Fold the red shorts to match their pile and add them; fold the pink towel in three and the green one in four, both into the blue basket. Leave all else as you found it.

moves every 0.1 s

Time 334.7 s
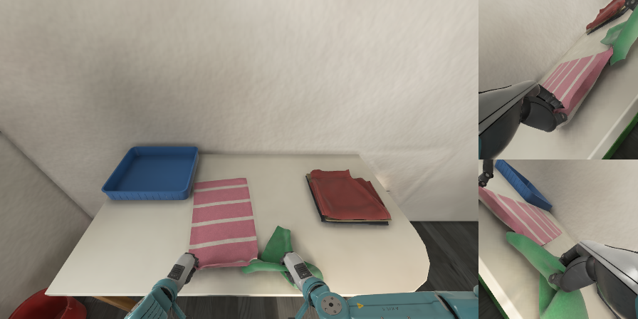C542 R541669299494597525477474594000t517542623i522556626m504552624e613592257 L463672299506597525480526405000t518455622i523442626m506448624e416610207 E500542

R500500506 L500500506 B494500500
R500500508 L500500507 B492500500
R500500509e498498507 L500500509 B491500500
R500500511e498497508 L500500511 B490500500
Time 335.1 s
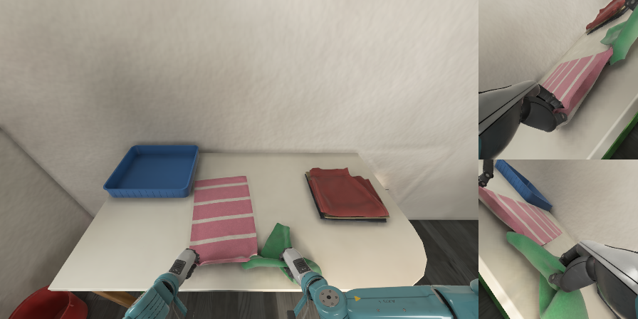C542 R541669302494597525477474594000t517542623i522556626m504552624e612591259 L463672303506597525480526405000t518455622i523442626m506448624e416611210 E500542

R500500513 L500500513 B488500500
R500500513 L500499514 B487500500
R500499514 L500499513 B486500500
R501499515 L500500515 B485500500
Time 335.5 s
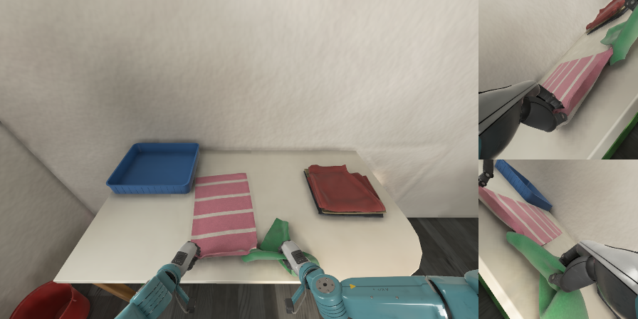C542 R541669308494597525477474594000t517542623i522556626m504552624e611590262 L463672309505597525480526405000t518455622i523442626m506448624e416612215 E500542

R501500516 L500500516 B485500500
R500500516 L500500516 B485500501
R500500517 L500500517 B484500501
R500500517 L500500518 B484500500
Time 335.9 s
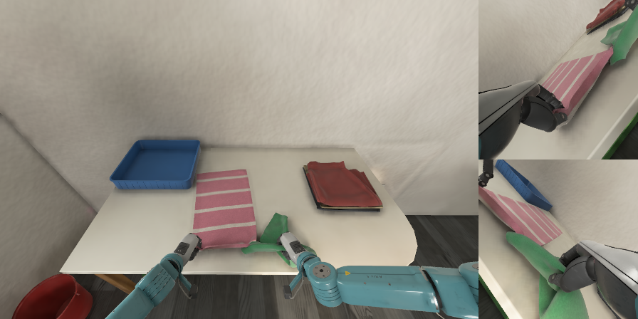C542 R541669315494597525477474594000t517542623i522556626m504552624e610590264 L463672316506597525480526405000t518455622i523441626m506448624e416614222 E500542

R500500517e496497510 L500499517 B484500500
R500499517 L500500516 B484500500
R500500516 L500500516500501500500 B485500500
R500500515 L500499515 B486500500
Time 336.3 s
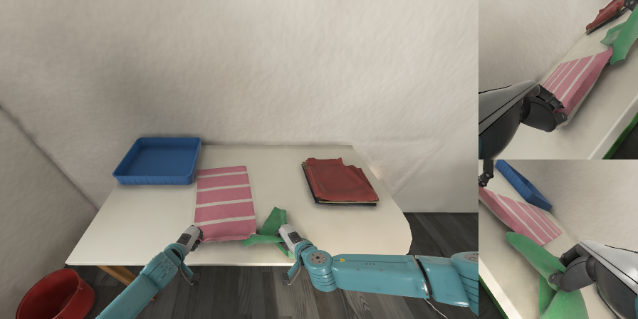C542 R541669322494597525477474594000t517542623i522556626m504552624e608589268 L463672323506597525479526406000t518455622i523441626m506448624e417614229 E500542

R500500514 L500500514 B486500500
R501499513 L500500513 B487500500
R501499512 L500500512 B488500500
R500500511 L500500511 B490500500
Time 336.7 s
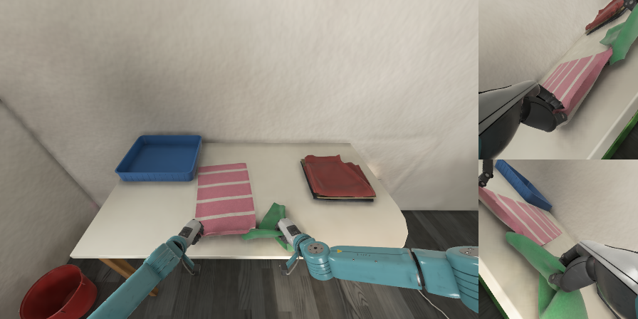C542 R541669328494597525477474594000t517542623i522556626m504552624e607588270 L463672328506597525479526406000t518454622i523441626m506448624e417614234 E500542

R500500510 L500500510 B491500500
R500500508 L500500508 B493500500
R500500506 L500500506 B494500500
R500500504 L501500504 B496500500
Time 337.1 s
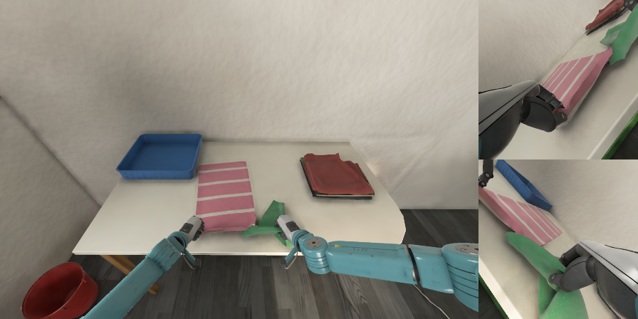C542 R541669331494597525477474594000t517542623i522556626m504552624e606588271 L463672331506597525479526406000t518454622i523441626m506448624e418614236 E500542

R500500503
L500500501
hold
hold
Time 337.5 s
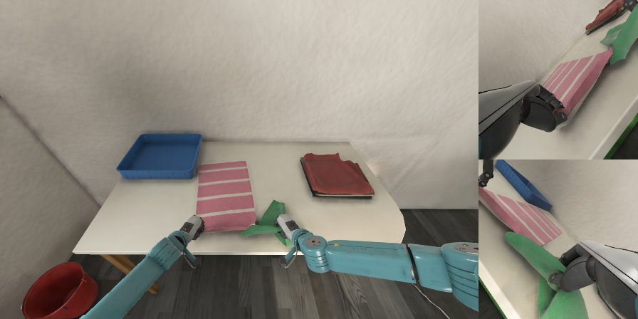C542 R541669331494597525477474594000t517542623i522556626m504552624e606588270 L463672331506597525479526406000t518454622i523441626m506448624e418614236 E500542

hold
hold
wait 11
R498500498 L500503494
R496500496 L500505489t502470482
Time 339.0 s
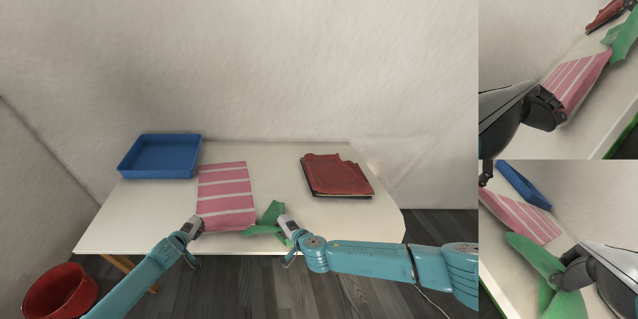C542 R541669331494597525477474594000t517542623i522556626m504552624e605588270 L463672331506597525479526406000t518454622i523441626m506448624e418614236 E500542

R496500495 L500504488t500479489i497522490m499505496
R497500496 L500502489t498495498i498511496m499500499
R498500497 L500501491t496513502i498497499m498490501
R498500497 L500500492t496510502i497501499m499495501
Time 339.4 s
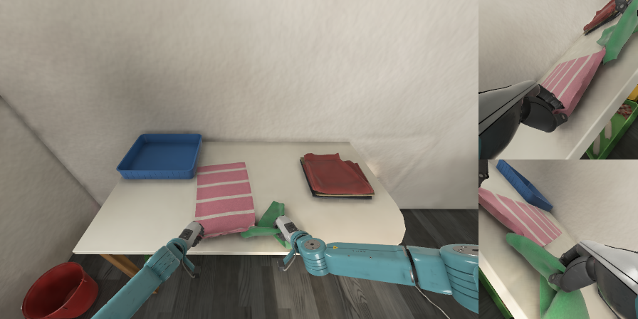C542 R540669329494597525477474594000t517542623i522556626m504552624e605589270 L463673326506597525479526406000t518457623i522441626m505444625e418615231 E500542

R498500497 L499499493t496515502i498495499m499491501
R499500497 L499499493t499514501i500490500m500490500
R499500497 L500495493500502499500t500515500i500485500m500486500
R499500497 L500488494499503498500
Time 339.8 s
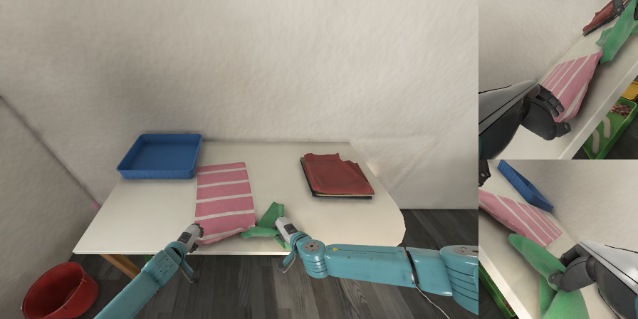C542 R539669328494597525477474594000t517542623i522556626m504552624e605589270 L463672323506597525478526406029t515475625i521432625m504432625e416614229 E500542

R498499497 L499481494499504497500m500494500
R498498497 L499476495499504497500
R498498496 L500477495499504497500
R499499496 L501481497499504496500t500498500i500502500m500502500
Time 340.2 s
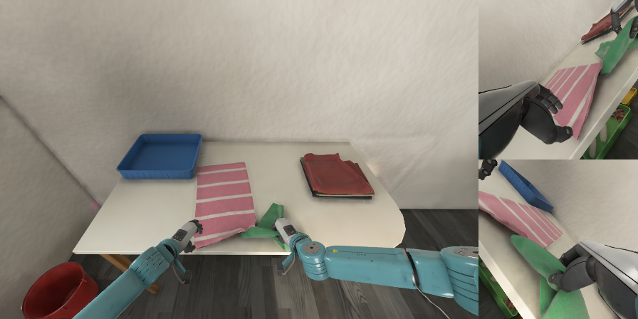C542 R538668327494597525477474594000t517542623i522556626m504552624e605590269 L463663321512597523474526407040t515481624i521426625m504426625e408611229 E500542

R499499496500499502500 L504488502499506495500t500494500m500501500
R499498495500497505500 L509493508498508494500t500498500m500502500
R498498494500496506500 L516496514497509494500t500496500i500503500m500502500
R498498493500496506500 L523496519497510494500t501489498i500508499m500505499
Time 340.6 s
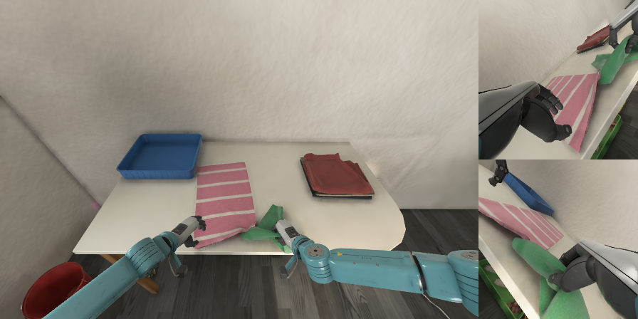C542 R537667325488596525476473593000t517542623i522556626m504552624e608589267 L467660323521596519467525409034t515477624i521428625m504428625e403607237 E500542

R498498492500497506500 L531497524497510494500t500498500i500503500m500504500
R498497492501497506500 L536497526497509494500t500493498i500505499m500503499
R497497492501497506500 L539497527497509493500t499502501i500500501m500501501
R498497493500496506500 L540498527497509493500t500499500i500502500m500501500
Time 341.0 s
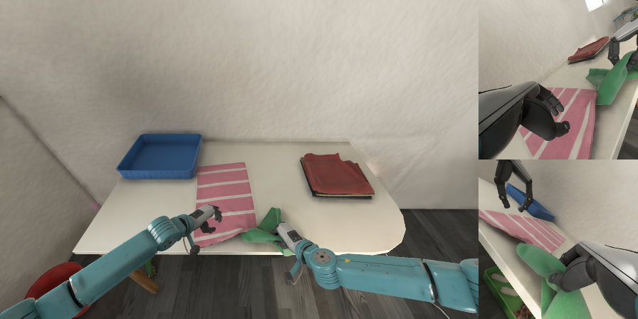C542 R536666321478594525474470592000t517542623i522556626m504552624e610589264 L482658333532594511456525414022t515470623i521434625m504432625e408605255 E500542

R498498494500496507500 L540498525497510493500t501488497i500509498m500505499
R499498494500497507500 L539499522497510494500t500499501i500504500m500504500
R500499496501497506500e504499495 L535499517497509494500t500501502m500504501
R499499497501497505500e503499496 L531500512497508494500t500500501i500501500m500501500
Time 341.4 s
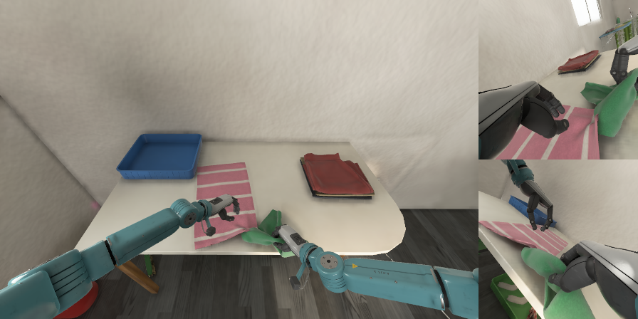C542 R535665319468592524472467590000t517542623i522556626m504552624e612589261 L499658342541591501447525419016t515468624i521438625m504436625e418599273 E500542

R500500499500498503500 L527504507498505496500t501486495i500509497m500505498
L525510503t500498499i500501500m500501500
L524517500t500498499i500500501m500501500
L521522501t499507503i500496502m500500501
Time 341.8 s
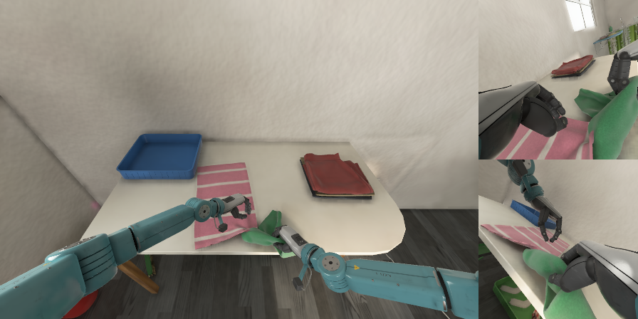C542 R535665319466591524472466590000t517542623i522556626m504552624e613589260 L510662344544590498444526421007t516462622i521441625m504439625e429598279 E500542

L517524501t500503501i500499500
L512522501t501495499i500504498m500502499
L507518500t500502500i500499500m500501500
L503514500t500503501
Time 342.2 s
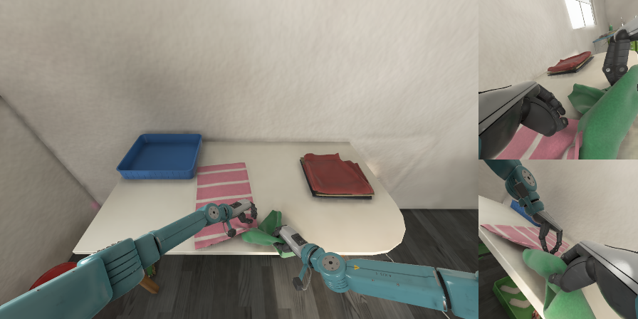C542 R535665319466591524472466590000t517542623i522556626m504552624e613589260 L515671344545589498444526421006t516462623i521442624m504440624e441601278 E500542

L501513500
L500511500
L500510500
L500508500
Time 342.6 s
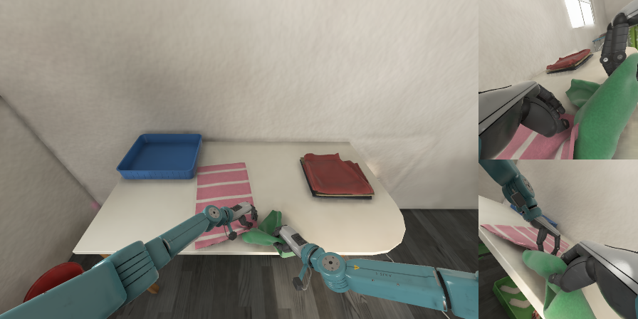C542 R535665319466591524472466590000t517542623i522556626m504552624e613589260 L516675345545589498444526421011t516465624i521440625m504440625e448602276 E500542

L500507499
Lt497503501
Lt496505501
R500500500 Lt496506502
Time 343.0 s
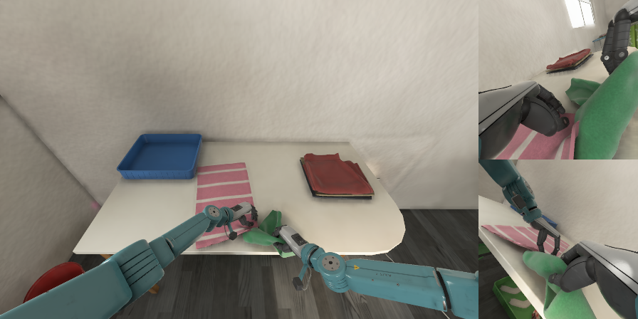C542 R535665319466591524472466590000t517542623i522556626m504552624e613589261 L516676345545589498444526421008t518463623i521440625m504440625e450601277 E500542

Lt495506502m500499501
R500500497500500501500 Lt496505501
R499499492500502502500 Lt497499500i500502500m500501500
R498498488499503503500 Lt498496499i500504499m500502499
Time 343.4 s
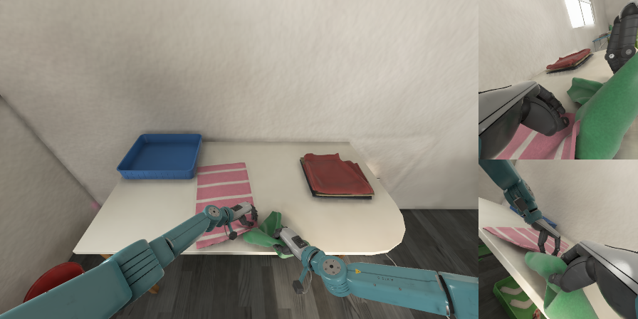C542 R535665317465590524473465590000t517542623i522556626m504552624e613590259 L516676345545589498444526421008t518463623i521440625m504440625e450601277 E500542

R498499486499504503500 Lt498497499
R497499486499504503500 Lt498500500i500501500
R497498486499503503500 Lt498503501
R497498487499503503500 Li500499500
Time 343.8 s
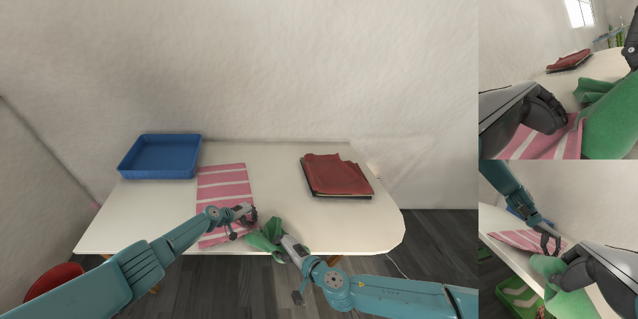C542 R533664311462589525480466592000t517542623i522556626m504552624e614591255 L516676345545589498444526421003t518460622i521443625m504441624e450601277 E500542

R497499488500504503500 Lt497504501i500499500m500500501
R497500487500503502500 Li500498500
R497500487499502501500 Lt497505501
R496500488499502501500e500502497
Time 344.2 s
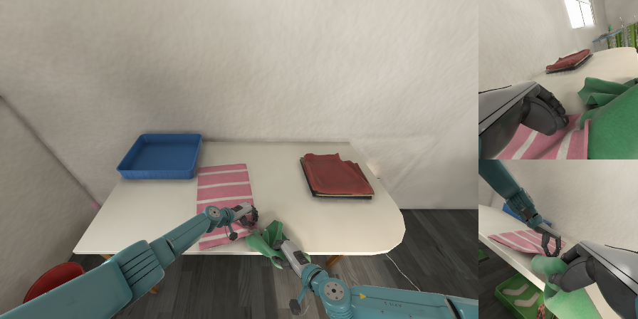C542 R532664306461588527486466593000t517542623i522556626m504552624e614593252 L517676344545589498444526421004t519461623i521441625m505443624e450601277 E500542

R496500487500502502500e500502497
R497500487 Lt496502501
R497500487499501501500 Lt496500501i500501500m500498501
R496500487499501501500 Li500502500
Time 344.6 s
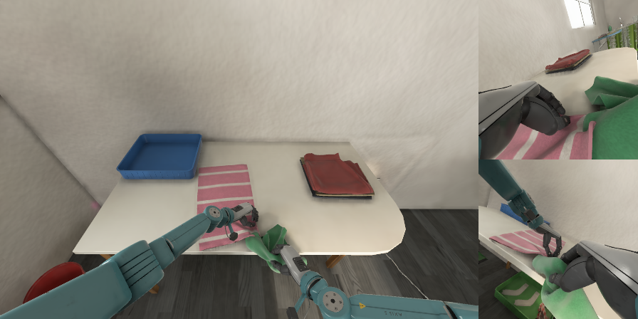C542 R531664303461588528490465593000t517543623i522558626m504553624e613594251 L517676344545589497444526421005t521462623i521441625m505444623e450601277 E500542

R496499487499501502500
R496499487 L496504501t494500500
R496499487499501501500i497470485 Lt493501500
R497499489 Li500499500
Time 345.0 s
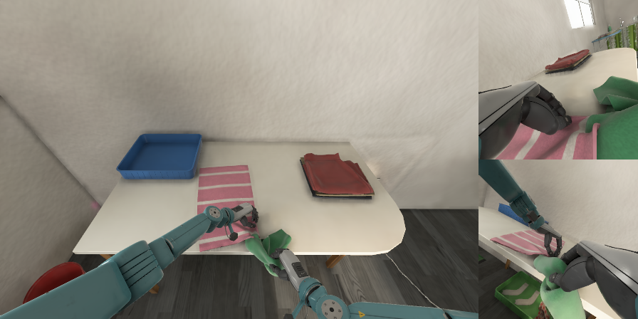C542 R530664300461587529493466594000t517543623i521559627m504553624e612596249 L517676344545589497444526421005t523464624i521443625m505445623e450601276 E500542

Lt492500500
R499500494500499501500 Lt492500500
Li500499501
Lm499497502
hold
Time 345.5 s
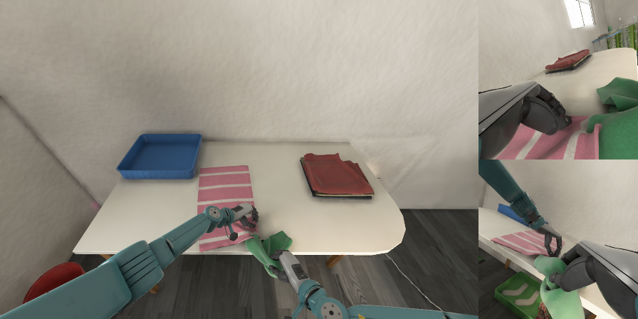C542 R529664299461587530494465594000t517543623i521559627m504553624e612596249 L517676344545589497444526421007t523464624i521441625m504444623e450601277 E500542

Lt492501500
hold
L495506503
R499499495 L494508503
R500499492 L494508503
